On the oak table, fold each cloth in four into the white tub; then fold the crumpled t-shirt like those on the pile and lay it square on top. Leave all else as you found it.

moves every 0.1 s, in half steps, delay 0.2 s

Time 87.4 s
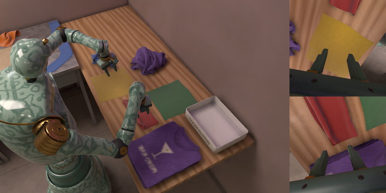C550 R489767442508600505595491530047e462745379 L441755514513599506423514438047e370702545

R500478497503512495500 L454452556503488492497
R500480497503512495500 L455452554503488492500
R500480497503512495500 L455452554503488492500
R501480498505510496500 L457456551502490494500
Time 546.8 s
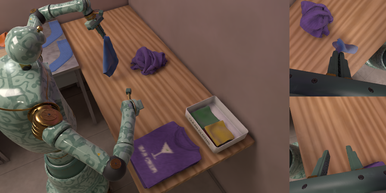C550 R476753443498579561593479531040e466706338 L431715556541591490447515417002e336682561

R504496515502498504500 L549460437501520488500
R504498515502498504500 L546472434501518491500
R503500517502498504500 L541486431503514492500e541482497
R505500518502498504500 L539492430503512492500e541488494
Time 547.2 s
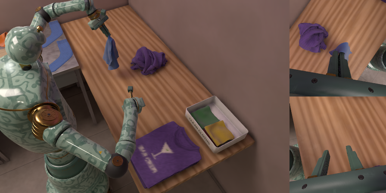C550 R477752447495578562593481532040e467706341 L441707543546587484436520426002e346679561

R502498518502498504500 L539492430502512494500e546490493
R503498517502498504500 L540496433501512496500
R503498517502498504500 L541496431502512494500
R503500517502498504500 L539494430502514494500
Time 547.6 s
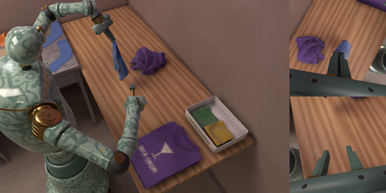C550 R478752450491577563593483533040e469707344 L450705528548586482431525432002e355676560

R505500518502498504500 L539492430502514494500
R503500517502498504500 L538494432502512494500
R503498517502498504500 L538496436502510494500
L523496457501508496500
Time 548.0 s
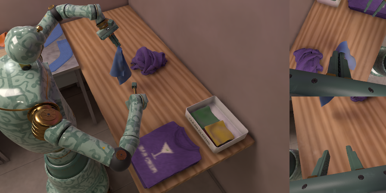C550 R479753454488576564593486535040e470708348 L459704514549584478426528439002e367675557

hold
hold
hold
R500500500
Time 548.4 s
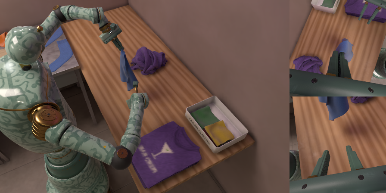C550 R479752456486575564593487535040e470709350 L463704506550583476424530443002e374674554

hold
hold
hold
hold
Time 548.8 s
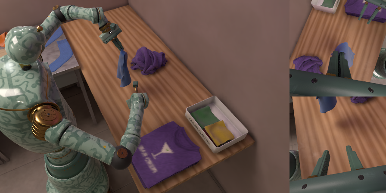C550 R479752456486575564593487535040e470709350 L463704506550583476424530443002e374675554

hold
hold
hold
hold
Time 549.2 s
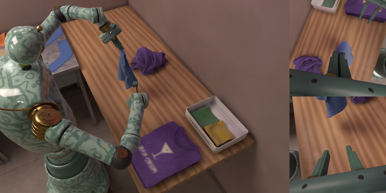C550 R479752456486575564593487535040e470709350 L463704507550583476424530443002e374674554

hold
hold
hold
hold
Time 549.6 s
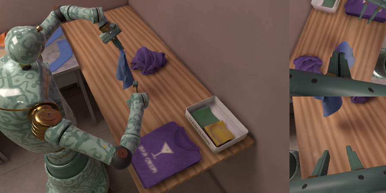C550 R479752456486575564593487535040e470709350 L463704507551583476424530443002e374674554

hold
hold
hold
hold
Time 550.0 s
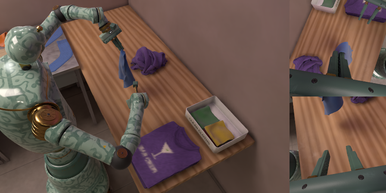C550 R479752456486575564593487535040e470709350 L463704507551583476424530443002e374674554

hold
hold
hold
hold
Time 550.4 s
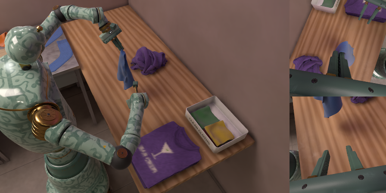C550 R479752456486575564593487535040e470709350 L463704507551583476424530443002e374674554

hold
hold
hold
hold
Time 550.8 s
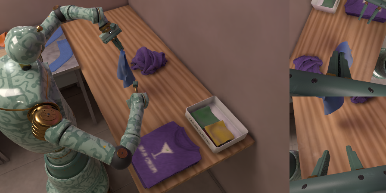C550 R479752456486575564593487535040e470709350 L463704507551583476424530443002e374674554

hold
hold
hold
hold
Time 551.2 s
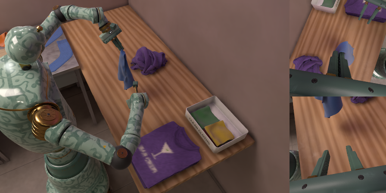C550 R479752456486575564593487535040e470709350 L463704507551583476424530443002e374674554

hold
hold
hold
hold
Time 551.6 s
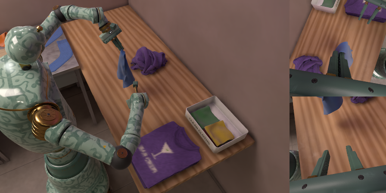C550 R479752456486575564593487535040e470709350 L463704507551583476424530443002e374674554

hold
hold
hold
hold
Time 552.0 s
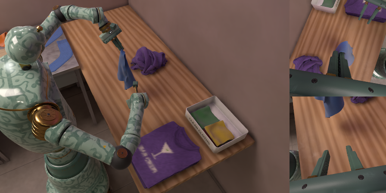C550 R479752456486575564593487535040e470709350 L463704507551583476424530443002e374674554

hold
hold
hold
hold
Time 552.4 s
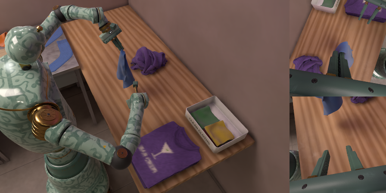C550 R479752456486575564593487535040e470709350 L463704507551583476424530443002e374674554

hold
hold
hold
hold
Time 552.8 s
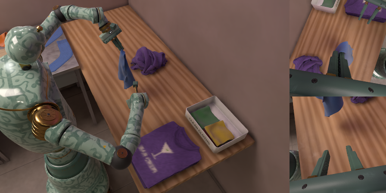C550 R479752456486575564593487535040e470709350 L463704507551583476424530443002e374674554

hold
hold
hold
hold
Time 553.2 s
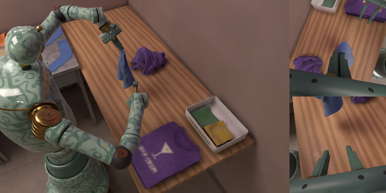C550 R479752456486575564593487535040e470709350 L463704507551583476424530443002e374674554

hold
hold
hold
hold
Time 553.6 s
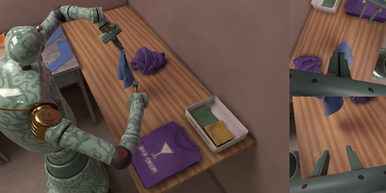C550 R479752456486575564593487535040e470709350 L463704507551583476424530443002e374674554

L500500503510506502500
L501500508523512506500
L503498510530514506500
L503498510530512506500
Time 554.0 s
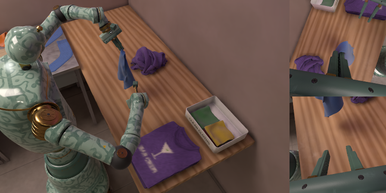C550 R479752456487576564593487535040e470709350 L463704507549585479422532446002e374674554

L502500511530512506500
L502500511529514508500
L502498511527514507500
L503498510527514507500
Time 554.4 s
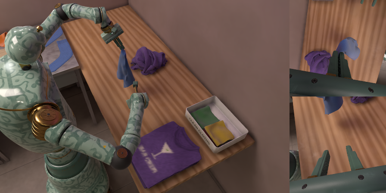C550 R479752456487575564593487535040e470709350 L464704509544589491416537460002e379670551

L503498510530514506500
L503498510530514506500
L502498511527512507500
L502498511527512507500
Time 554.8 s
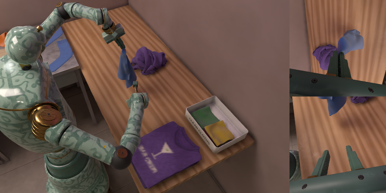C550 R479752456487576564593487535040e470709350 L465704512539592508410539479002e383666547

L504498512528512510500
L505500511527512514500
L505500511523510516500
L505498511523508516500
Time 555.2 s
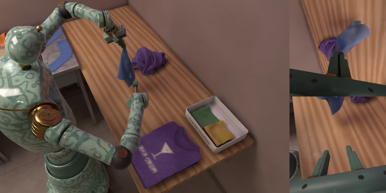C550 R479752456487576564593487535040e470709350 L465704514534591522407536495002e387663544

L505498513526508516500
L506500512526510516500
L506500512524510514500
L506498512524510514500
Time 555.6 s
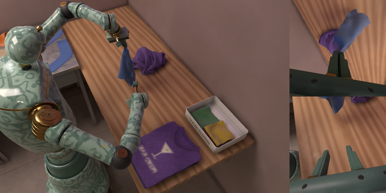C550 R479752456487576564593487535040e470709350 L467704517525590537403524506002e393660538

L505498513526510516500
L505498511525508517500
L506496512525508517500
L506496512524508514500
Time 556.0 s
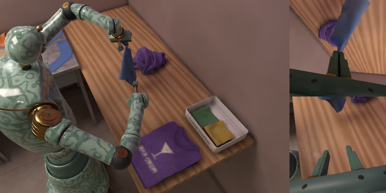C550 R479752456487576564593487535040e470709350 L468704519518585550402511516002e397658533

L503498507516506509500
hold
hold
hold
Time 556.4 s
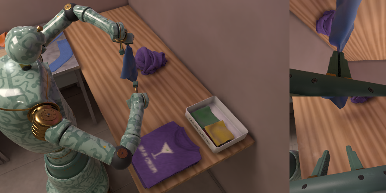C550 R479752456486575564593487535040e470709350 L470704521513578561402500522002e401657528

hold
hold
hold
hold
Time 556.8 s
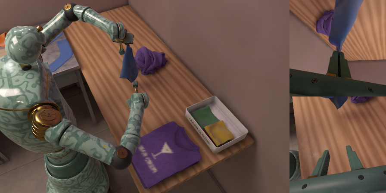C550 R479752456486575564593487535040e470709350 L469704521513579560402500522002e401657528

hold
hold
hold
hold
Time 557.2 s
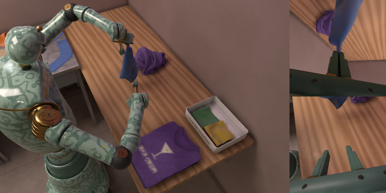C550 R479752456486575564593487535040e470709350 L469704521513579560402500522002e401657528

hold
hold
hold
hold
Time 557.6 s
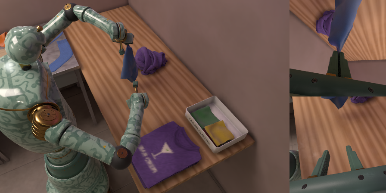C550 R479752456486575564593487535040e470709350 L469704521513579560402500522002e401657528

hold
hold
hold
hold
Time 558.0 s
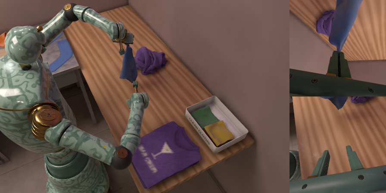C550 R479752456486575564593487535040e470709350 L469704521513579560402500522002e401657528

hold
hold
hold
hold
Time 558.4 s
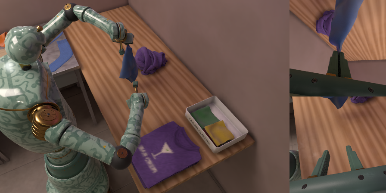C550 R479752456486575564593487535040e470709350 L469704521513579560402500522002e401657528

hold
hold
hold
hold
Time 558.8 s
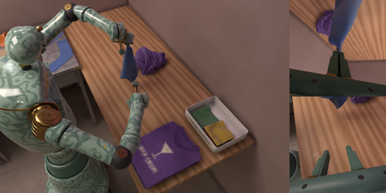C550 R479752456486575564593487535040e470709350 L469704521513579560402500522002e401657528

hold
hold
hold
hold
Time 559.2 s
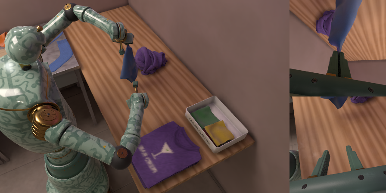C550 R479752456486575564593487535040e470709350 L469704521513579560402500522002e401657528

hold
hold
hold
hold
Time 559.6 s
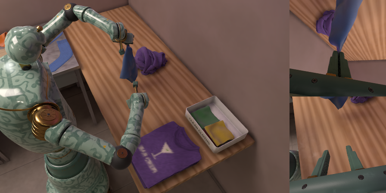C550 R479752456486575564593487535040e470709350 L469704521513579560402500522002e401657528

hold
hold
hold
hold
